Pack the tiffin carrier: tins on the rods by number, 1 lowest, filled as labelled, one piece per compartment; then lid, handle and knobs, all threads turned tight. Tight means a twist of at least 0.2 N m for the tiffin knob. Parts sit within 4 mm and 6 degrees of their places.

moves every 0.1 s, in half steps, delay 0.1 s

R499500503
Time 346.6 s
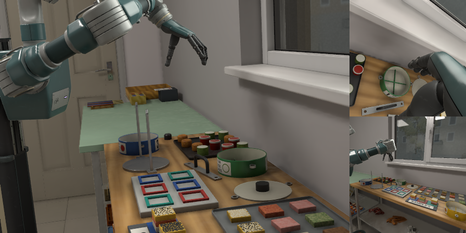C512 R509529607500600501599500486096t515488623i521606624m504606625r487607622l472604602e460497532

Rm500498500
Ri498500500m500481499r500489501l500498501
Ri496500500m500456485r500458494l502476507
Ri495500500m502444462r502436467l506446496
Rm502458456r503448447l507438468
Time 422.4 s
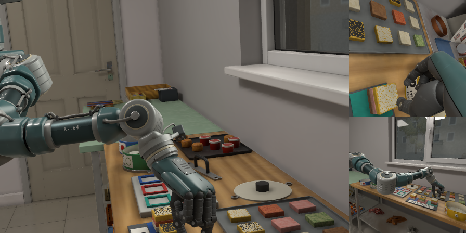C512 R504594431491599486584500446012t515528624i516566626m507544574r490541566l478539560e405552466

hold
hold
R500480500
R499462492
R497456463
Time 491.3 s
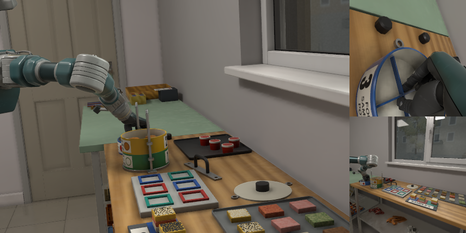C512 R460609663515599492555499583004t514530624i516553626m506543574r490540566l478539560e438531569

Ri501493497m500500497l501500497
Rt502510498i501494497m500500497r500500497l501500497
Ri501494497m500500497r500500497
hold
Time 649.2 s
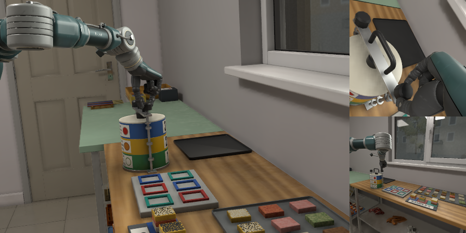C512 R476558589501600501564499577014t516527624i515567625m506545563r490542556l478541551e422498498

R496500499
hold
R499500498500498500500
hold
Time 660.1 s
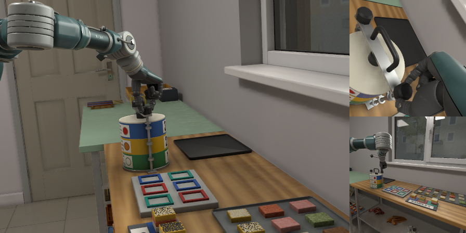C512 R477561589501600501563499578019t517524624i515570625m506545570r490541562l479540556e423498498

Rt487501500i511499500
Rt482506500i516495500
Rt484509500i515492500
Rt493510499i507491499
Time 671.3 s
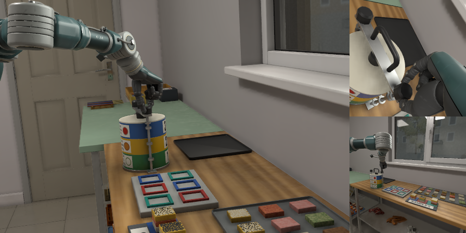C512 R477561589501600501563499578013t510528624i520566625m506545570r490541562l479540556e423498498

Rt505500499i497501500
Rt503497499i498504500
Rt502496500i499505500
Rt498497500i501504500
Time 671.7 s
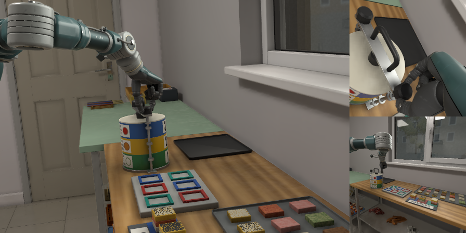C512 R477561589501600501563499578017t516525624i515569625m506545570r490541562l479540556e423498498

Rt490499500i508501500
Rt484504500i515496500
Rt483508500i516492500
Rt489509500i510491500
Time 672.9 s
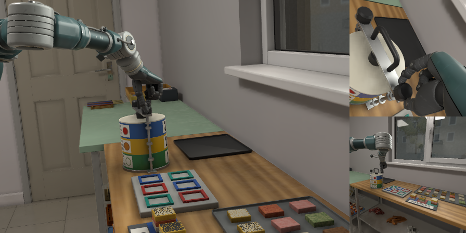C512 R477561589501600501563499578008t503531624i526563625m506545570r490541562l479540556e423498498

Rt514510496i493491496
Rt513512496i494490496
Rt511513496i496489497
Rt509514496
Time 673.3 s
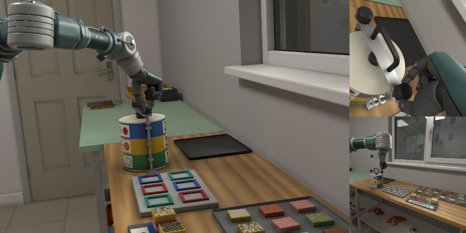C512 R477561589501600501563499578014t513527624i517566625m506545570r490541562l479540556e423498498

Rt503499499i497502500
Rt502496500i498505500
Rt501496500
Rt494498500i505503500
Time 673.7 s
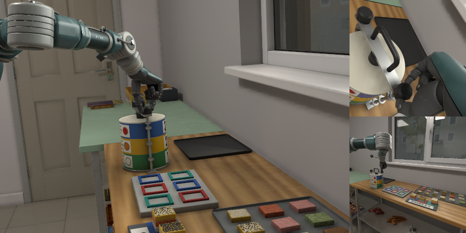C512 R477561589501600501563499578018t516524624i515570625m506545570r490541562l479540556e423498498

R498500501t487502500i513498500
Rt482507500i517493500
Rt486509500i513491500
Rt495510500i505491499
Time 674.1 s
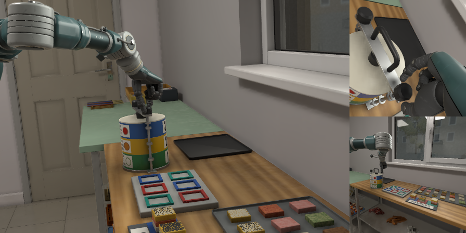C512 R477561589501600501563499578012t499528624i531566625m506545570r490541562l479540556e423498498

Rt505512499i497489498
Rt510513499i493488497
Rt511508499
Rt511508499i494491497
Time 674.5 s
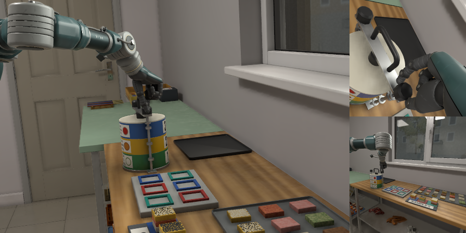C512 R477561589501600501563499578004t499534624i531560625m506545570r490541562l479540556e423498498

Rt512507499i494492497
Rt512508498i492492496
Rt513509497i492492496
Rt514510497i492491496
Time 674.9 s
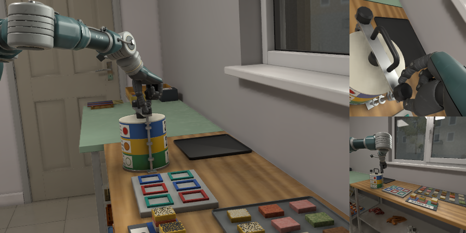C512 R477561589501600501563499578009t503530624i526563625m506545570r490541562l479540556e423498498

Rt514511496i493490496
Rt513513496i494489496
Rt511514496i496488497
Rt505501500i497501500
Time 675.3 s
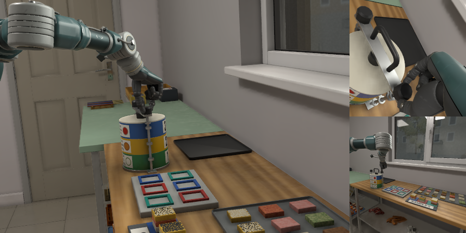C512 R477561589501600501563499578015t514526624i517567625m506545570r490541562l479540556e423498498

Rt502498499i499504500
Rt501496500i500505500
Rt497497500i503503500
Rt489500500i509500500
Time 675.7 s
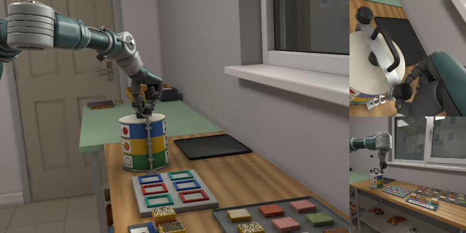C512 R476561589501600501563499578019t517524624i515571625m506545570r490541562l479540556e423498498

Rt483505500i515495500
Rt483509500i515492500
Rt491510500i509491500
Rt501511499i500489498
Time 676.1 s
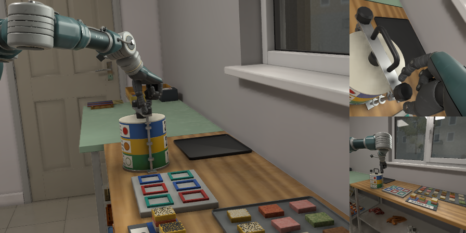C512 R477561589501600501563499578013t498528625i531566625m506545570r490541562l479540556e423498498

Rt509513499i494487497
Rt510512498i492488496
Rt511507500i494492498
Rt512507499i494492497
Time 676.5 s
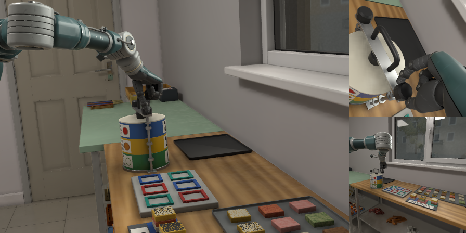C512 R477561589501600501563499578003t499534624i530560625m506545570r490541562l479540556e423498498

Rt513507499i494492497
Rt513508497i493492496
Rt513509497i492492496
Rt513511496i492491496
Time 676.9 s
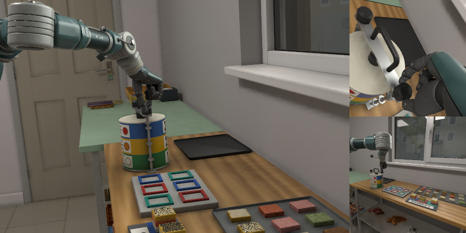C512 R477561589501600501563499578010t505530624i525563625m506545570r490541562l479540556e423498498

Rt512512496i493490496
Rt510513496
Rt508514496i498489497
Rt503498499i499503500
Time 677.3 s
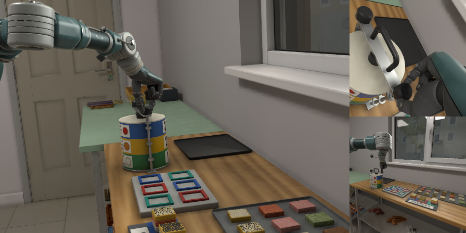C512 R477561589501600501563499578014t515527624i516566624m506545570r490541562l479540556e423498498

Rt502496500i499506501
Rt499496500i500505500
Rt492498500i506503500
Rt485503500i514497500
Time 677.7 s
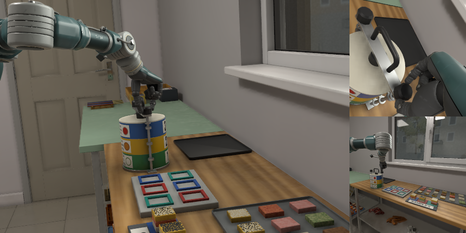C512 R476561589501600501563499578020t514523624i516571625m506545570r490541562l479540556e423498498

Rt482507500i517493500
Rt488509500i512491500
Rt497510500i503491499
Rt506512499i495489498
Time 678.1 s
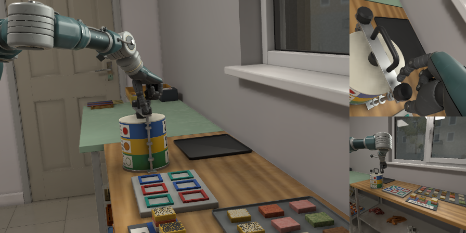C512 R477561589501600501563499578007t498531624i533563625m506545570r490541562l479540556e423498498

Rt510513498i492487496
Rt511508499i494491497
Rt511507499i494492497
Rt512507499i494492497
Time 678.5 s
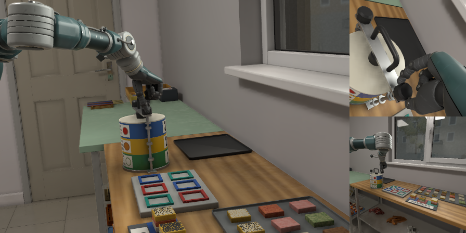C512 R477561589501600501563499578005t500533624i529560625m506545570r490541562l479540556e423498498

Rt512508498i493492497
Rt513509497i493492496
Rt513510497i493491496
Rt512512496i493490496
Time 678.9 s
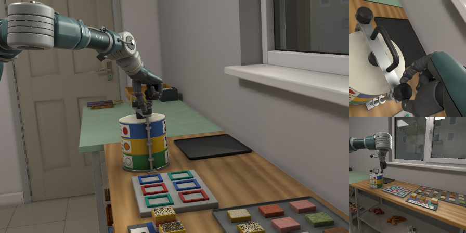C512 R477561589501600501563499578011t506529624i523564625m506545570r490541562l479540556e423498498

Rt511513496i494489497
Rt510514496
Rt505500499i498502500
Rt502497500i499505500
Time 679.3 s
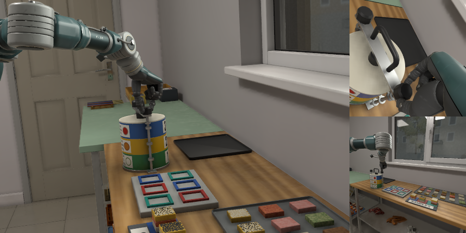C512 R477561589501600501563499578014t515526624i515567625m506545570r490541562l479540556e423498498

Rt501496500
Rt496498500i504503500
Rt488501500i511499500
R498500501t482506500i516494500
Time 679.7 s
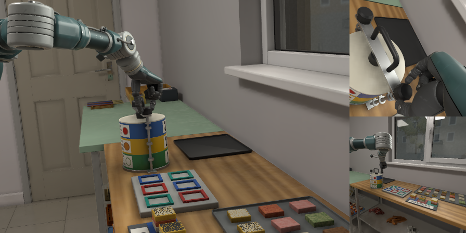C512 R476561589501600501563499578020t514523624i517571625m506545570r490541562l479540556e423498498

Rt484509500i515492500
Rt493510499i507491499
Rt503512499i498490498
Rt510513499i493487497
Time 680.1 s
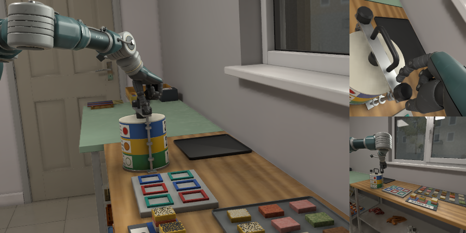C512 R477561589501600501563499578006t497532624i533562625m506545570r490541562l479540556e423498498

Rt512508500i493490498
Ri494491497
Rt512508499i494492497
Rt512508498i493492496
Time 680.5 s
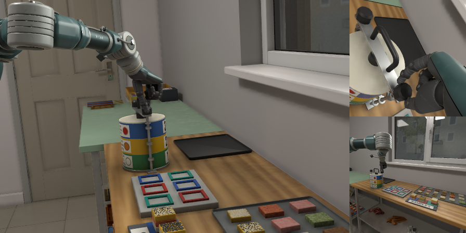C512 R477561589501600501563499578006t500532625i529561625m506545570r490541562l479540556e423498498

Rt513509497i492492496
Rt514510497i492491496
Rt514511496i493490496
Rt513512496i494489496
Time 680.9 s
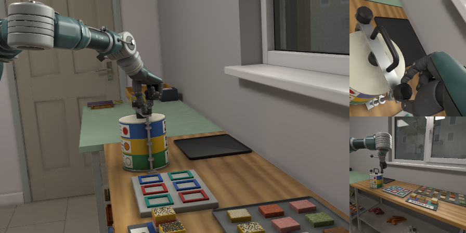C512 R477561589501600501563499578012t507528624i521566625m506545570r490541562l479540556e423498498

Rt511513496
Rt506500500i497500500
Rt503498500i499503500
Rt502496499i499505500
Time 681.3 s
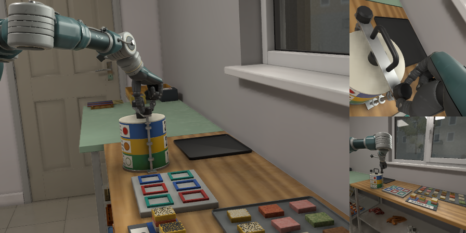C512 R477561589501600501563499578016t515526624i515568625m506545570r490541562l479540556e423498498

Rt499497500i502503500
Rt491499500i508501500
R498500501t484504500i515496500
Rt483508500i516492500
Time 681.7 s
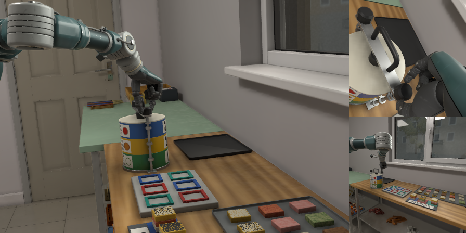C512 R476561589501600501563499578020t511523624i520571625m506545570r490541562l479540556e423498498

Rt489510500i510491500
Rt499511500i501490499
Rt507513499i494488497
Rt511513498i493488496
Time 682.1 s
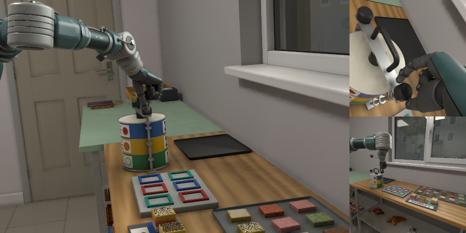C512 R477561589501600501563499578005t498533624i531560625m506545570r490541562l479540556e423498498

Rt511508499i494492497
Rt512507499
Rt512507499i493492497
Rt513508498i493492497
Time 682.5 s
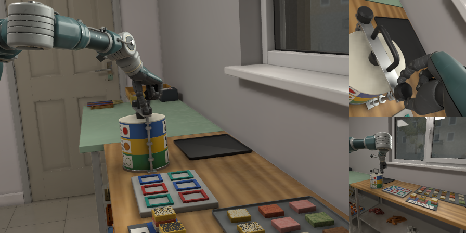C512 R477561589501600501563499578006t501532624i529561625m506545570r490541562l479540556e423498498

Rt513509497i492492496
Rt513510496i492491496
Rt512512496i493490496
Rt511513496
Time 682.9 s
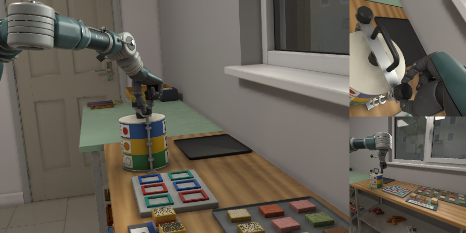C512 R477561589501600501563499578012t509528624i520565625m506545570r490541562l479540556e423498498

Rt509514496i498489497
Rt504499499i498503500
Rt503496499i498506500
Rt501496500
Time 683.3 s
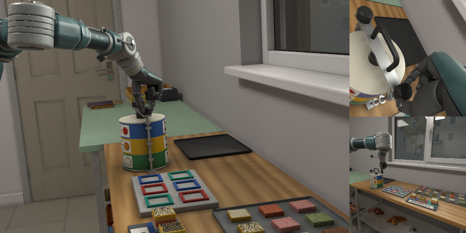C512 R477561589501600501563499578015t515526624i515567625m506545570r490541562l479540556e423498498

Rt494498500i505503500
Rt487502500i513498500
Rt482507500i517493500
Rt486509500i513491500
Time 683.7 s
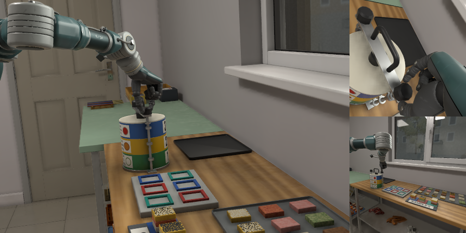C512 R477561589501600501563499578019t507524624i523570625m506545570r490541562l479540556e423498498

Rt495510500i505491499
Rt505512499i497489498
Rt510513499i493488497
Rt512508500i494491498
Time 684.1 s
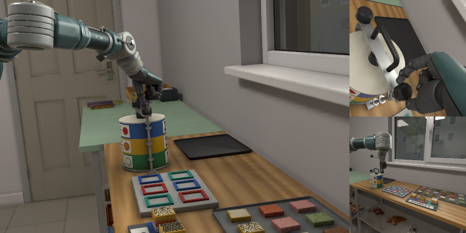C512 R477561589501600501563499578003t499534624i531560624m506545570r490541562l479540556e423498498

Ri494492498
Rt512507499i494492497
Rt512508498i493492496
Rt513508497i492492496
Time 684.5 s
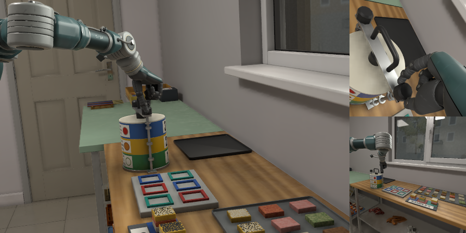C512 R477561589501600501563499578007t502531624i527562625m506545570r490541562l479540556e423498498

Rt514509497i492492496
Rt514511497i493491497
Rt513512497i494490497
Rt511513496
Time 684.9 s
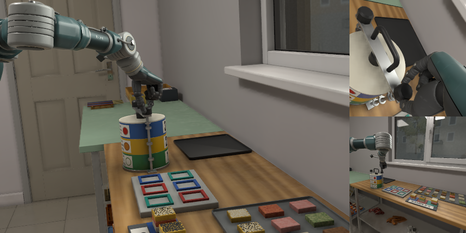C512 R477561589501600501563499578013t509528624i519565625m506545570r490541562l479540556e423498498

Rt506500499i496502500
Rt505497499i498505500
Rt504496500i498506500
Rt499497500i503504500
